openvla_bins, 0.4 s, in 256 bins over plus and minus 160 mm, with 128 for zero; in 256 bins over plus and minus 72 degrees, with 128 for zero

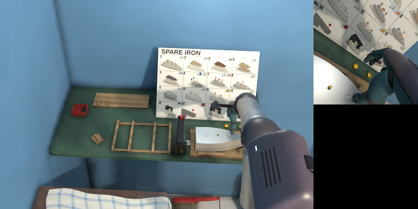R 300 73 1526, 0 74 67, 7 -67 74, 79, tips 15 2 124, 23 95 125, 6 96 125, -10 40 66, -21 39 60. Base. Camera 2014, 0 -74 -67

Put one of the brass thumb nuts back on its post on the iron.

136 117 128 128 145 143 123 128 141 128 128 116 128 128 114 129 128 128 128 128 128 128 128 128 128
